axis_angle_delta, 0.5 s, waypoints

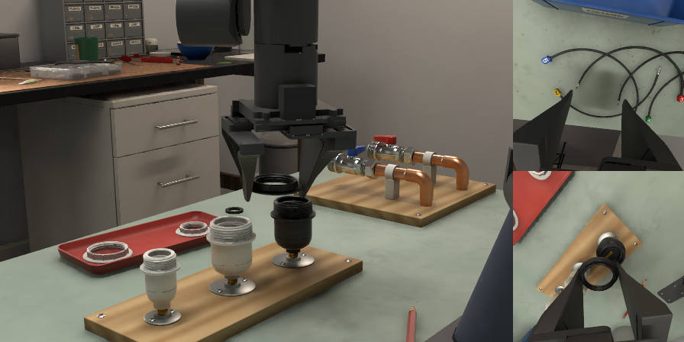R 308 -193 95, 1 0 -100, -59 -80 -1, 53. L 399 296 113, -4 -1 -100, 6 100 -1, 75. Camera -159 357 288, 65 -73 -24, -75 -66 -2

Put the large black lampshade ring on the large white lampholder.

right position: -0.5 5.6 -0.4; rotation: -0.07 0.03 1.00 10.9; gripper: 5.0
left position: 0.0 0.0 0.0
